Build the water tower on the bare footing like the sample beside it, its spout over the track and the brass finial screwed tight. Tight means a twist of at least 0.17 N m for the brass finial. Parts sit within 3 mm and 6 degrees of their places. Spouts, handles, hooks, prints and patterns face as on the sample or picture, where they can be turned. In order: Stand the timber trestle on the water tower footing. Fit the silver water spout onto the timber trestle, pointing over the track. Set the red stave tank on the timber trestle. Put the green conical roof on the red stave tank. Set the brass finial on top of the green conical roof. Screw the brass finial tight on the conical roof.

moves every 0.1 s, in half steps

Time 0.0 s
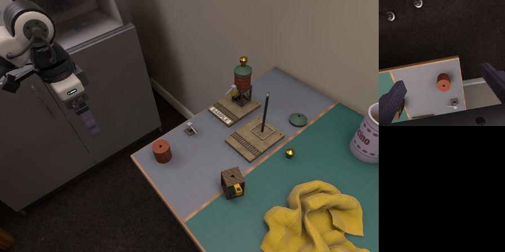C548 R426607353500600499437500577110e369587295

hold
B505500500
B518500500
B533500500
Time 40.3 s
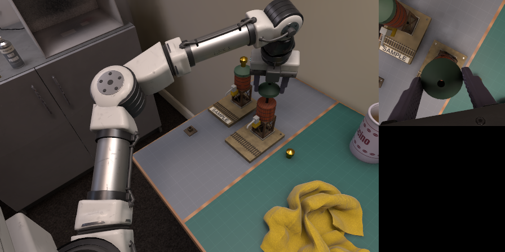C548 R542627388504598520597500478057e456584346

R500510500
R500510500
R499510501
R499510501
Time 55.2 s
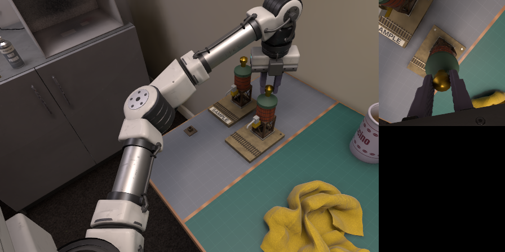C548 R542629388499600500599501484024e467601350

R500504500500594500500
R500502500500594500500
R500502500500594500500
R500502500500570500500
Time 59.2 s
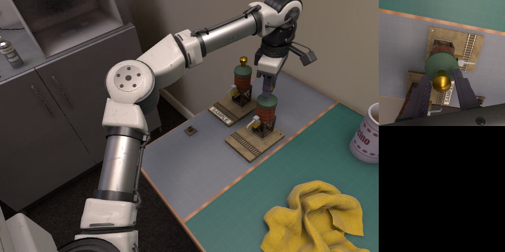C548 R542629388499600500459500409034e464580344

R500500500500394500500
R500500500500406500500
R500500500500444500500
R500500500500480500500
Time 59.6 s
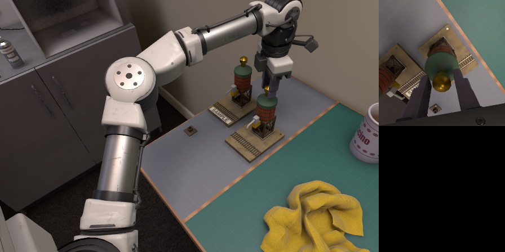C548 R542629388499600500522500402034e464578343

hold
R500500500500500500485
hold
hold
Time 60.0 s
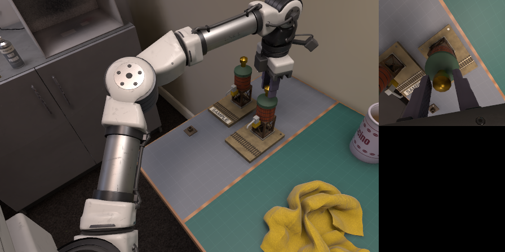C548 R542629388499600500523500403025e464578343

hold
hold
hold
R500500500500510500494e499498499
R500500500500550500500e497502500
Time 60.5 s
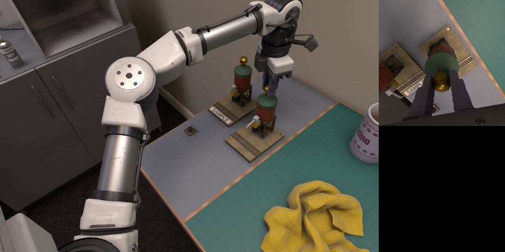C548 R542629388499600500523500403023e464578343

R500500500500588500500
R500500500499602499500e496516507
R500500500499604499500
R500500500500606500500e497514506
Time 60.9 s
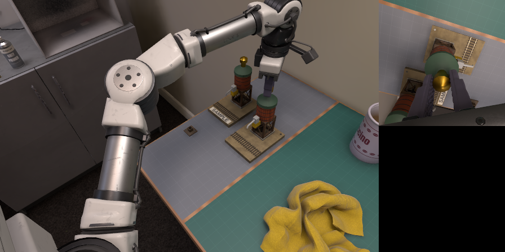C548 R542629388499600500452500412023e464581345

R500500500500606500500
R500500500500606500500e497516506
R500500500500606500500
R500500500500606500500e502510504
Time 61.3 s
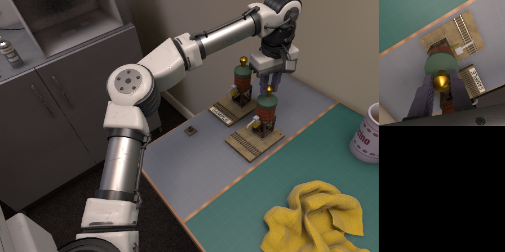C548 R542629388500600500404500473023e463584346

R500500500500606500500
R500500500500606500500e500510503
R500500500500606500500
R500500500500606500500e502510504
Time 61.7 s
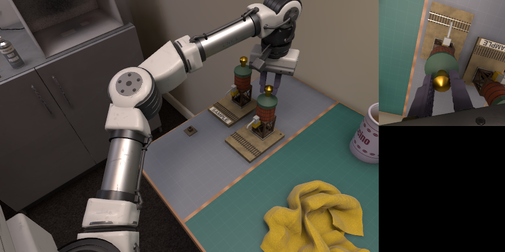C548 R542629388500600500409500541023e464587347

R500500500500606500500
R499500499500606500500e502510504
R499500499500606500500
R500500500500606500500e503508503
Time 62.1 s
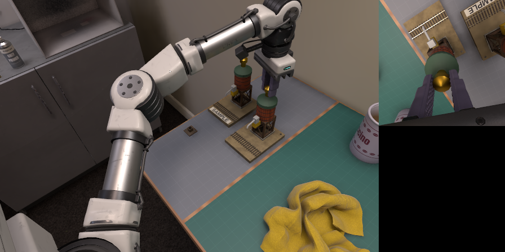C548 R542629388500600499475501597023e464589348

R500500500500606500500
R500500500500606500500e499510501
R500500500500606500500
R500500500500606500500e501506501
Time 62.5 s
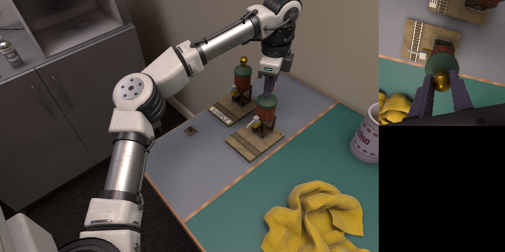C548 R542629388500600499551501586023e464591348

R500500500500606500500
R500500500500606500500e501506501
R500500500500606500500
R500500500500606500500e500502500
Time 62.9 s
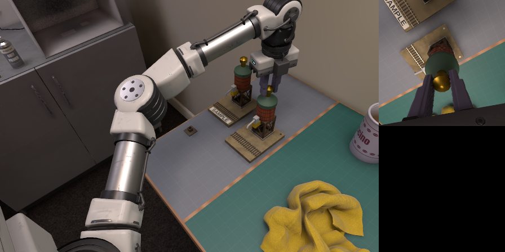C548 R542629388499600499597501524023e465593349

R500500500500606500500
R500500500500606500500
R500500500500606500500e497506500
R500500500500606500500
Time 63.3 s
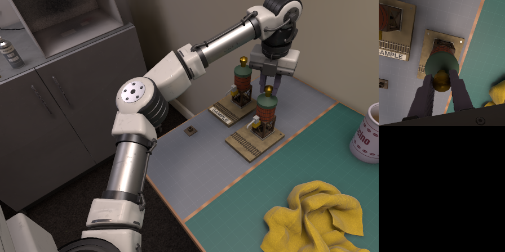C548 R542629388499600500585500447023e465594349

R500500500500596500500
R500500500500558500500
hold
hold
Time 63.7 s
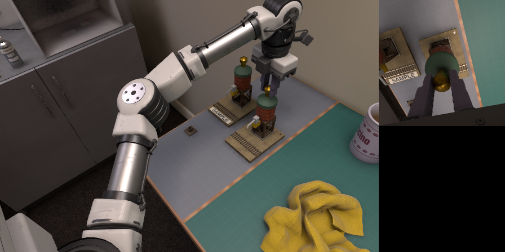C548 R542629388499600500553500415023e465595349

R500500500500500500510
hold
hold
hold
hold
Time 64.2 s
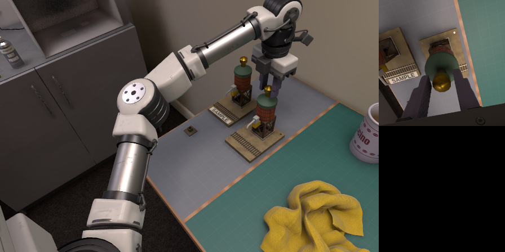C548 R542629388499600500553500415033e465595349

R500500500500472500500e497490497
R500500500500430500500
R500500500500402500500
R500500500500396500500e499494499
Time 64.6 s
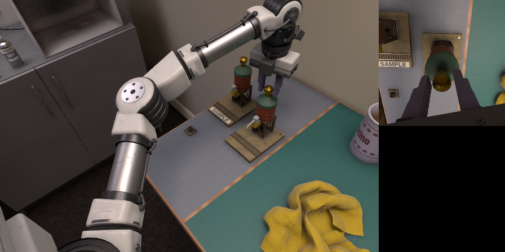C548 R542629388499600500584500446033e465595349

R500500500500394500500
R500500500501394499500e496492499
R500502500500394500500
R500500500500394500500e497490497
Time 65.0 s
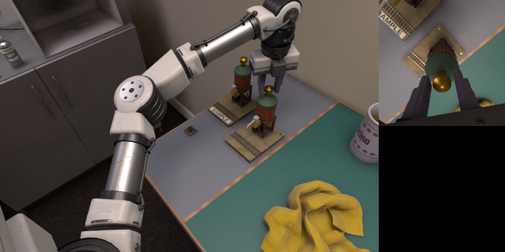C548 R542629388499600500598501522033e464593349

R500500500500394500500
R500498500500394500500e496490496
R500500500500394500500
R500500500500394500500
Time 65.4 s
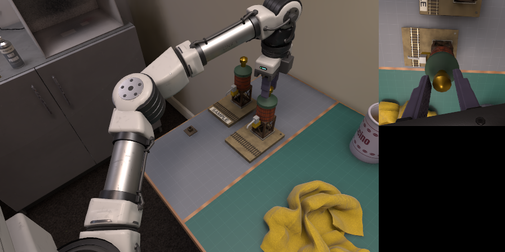C548 R542629388500600500552500585033e464591348

R500500500500394500500e496490496
R500500500500394500500
R500498500500394500500e498488496
R500500500500394500500
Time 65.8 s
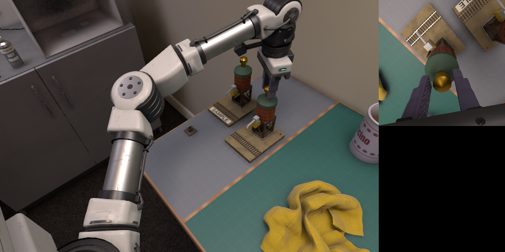C548 R542629388500600500486500599033e464589348

R500500500500394500500e498488496
R500502500500394500500
R500500500500394500500e498488496
R500500500499396499500
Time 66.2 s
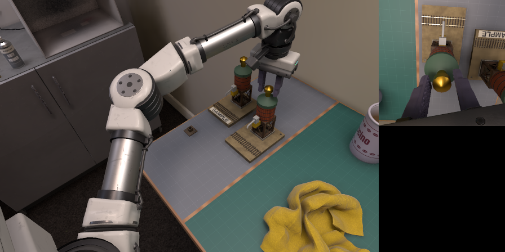C548 R542629388499600500419499559033e464587347

R500500500500396500500e500486494
R500500500500394500500
R500498500500394500500e500486494
R500500500500394500500
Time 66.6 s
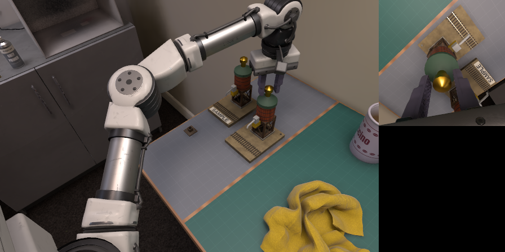C548 R542629388499600500403499475033e464584346

R500500500500394500500e503484494
R500500500500394500500
R500500500500394500500
R500500500501394499500e498482493
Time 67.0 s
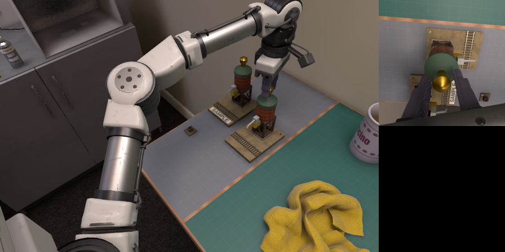C548 R542629388499600499450499413033e464582345

R500500500501394499500
R499498499500394500500
R500500500500422500500e503486494
R501500501500464500500
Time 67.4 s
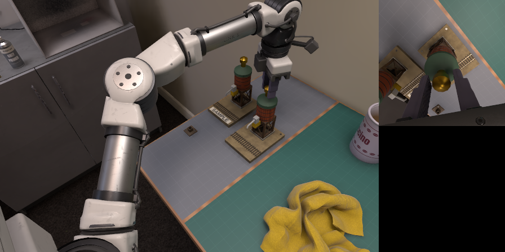C548 R542629388499600500520500402033e464578343

hold
R500500500500500500486
hold
hold
hold
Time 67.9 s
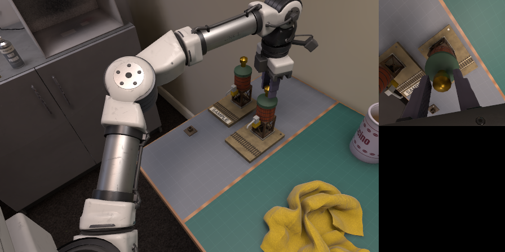C548 R542629388499600500523500403033e464578343

hold
hold
hold
R500500500500528500494
R500500500500572500500
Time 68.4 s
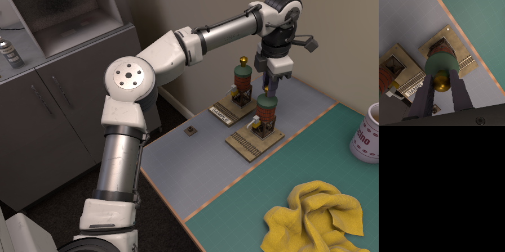C548 R542629388499600500515500401023e464578343

R500500500500598500500e497514506
R500500500500604500500
R500500500500606500500e497514506
R500500500500606500500
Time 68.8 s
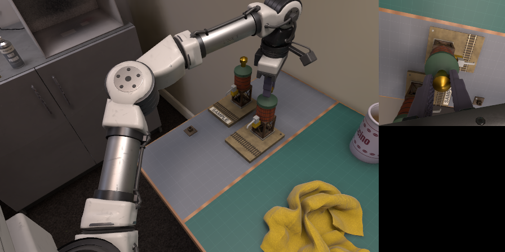C548 R542629388500600500452500412023e464582345

R500500500500606500500e499512504
R500500500500606500500
R500500500500606500500
R500500500500606500500e499512504
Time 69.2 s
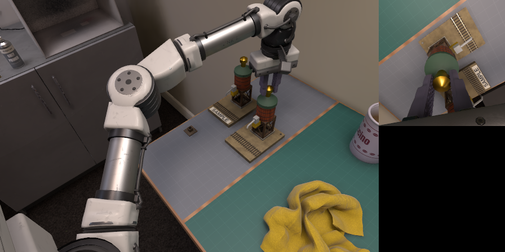C548 R542629388500600500401500483023e463585346

R500500500500606500500
R500500500500606500500e500510503
R500500500500606500500
R500500500500606500500e500510503
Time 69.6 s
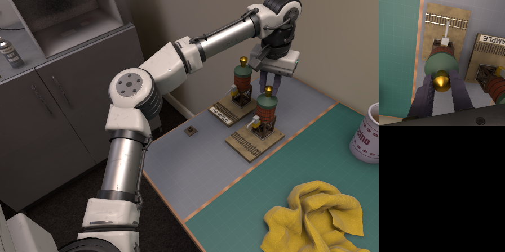C548 R542629388500600500419500558023e464588347

R500500500500606500500
R500500500500606500500e500508503
R500500500500606500500
R500500500500606500500
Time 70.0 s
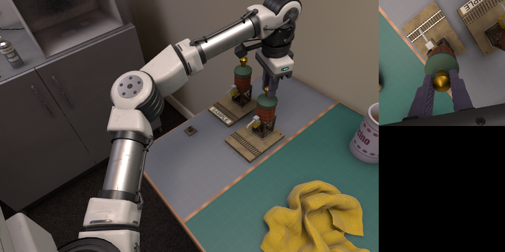C548 R542629388500600499485501599023e464590348

R500500500500606500500e501508501
R500500500500606500500
R500500500500606500500e500504500
R500500500500606500500
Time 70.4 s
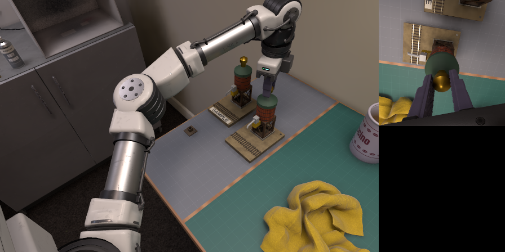C548 R542629388500600499560501580023e464591348

R500500500500606500500
R500500500500606500500e497506500
R500500500500606500500
R500500500500606500500
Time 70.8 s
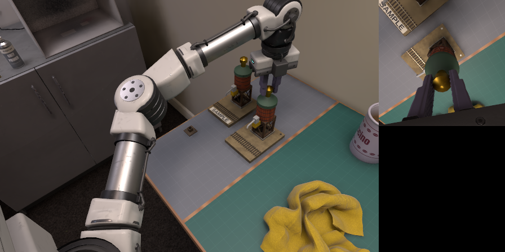C548 R542630388499600499599501514023e464593349

R500500500500606500500e497508500
R500500500500606500500
R500500500500606500500e496502499
R500500500500604500500
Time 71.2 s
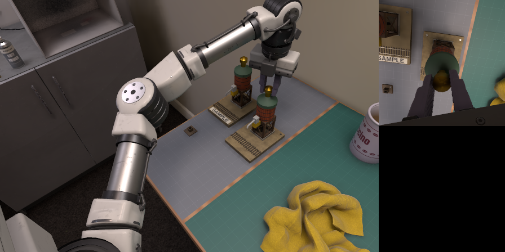C548 R542630388499600500585500447023e465595349

R500500500500578500500
R500500500500536500500
hold
hold
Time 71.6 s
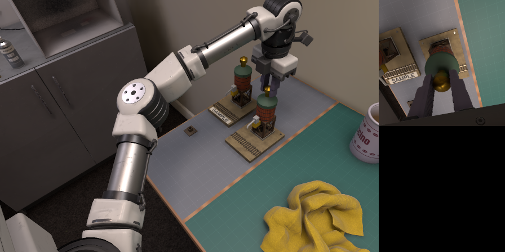C548 R542630388499600500553500415023e465595349

R500500500500500500510
hold
hold
hold
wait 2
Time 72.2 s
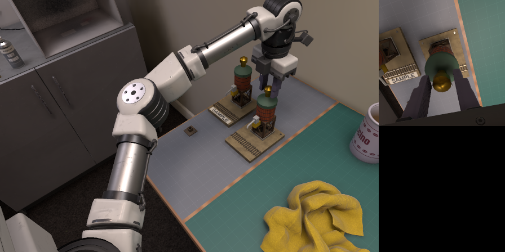C548 R542630388499600500553500415033e465595349

R500500500500490500500
R500500500500450500500e497490497
R500500500500412500500
R500500500500394500500
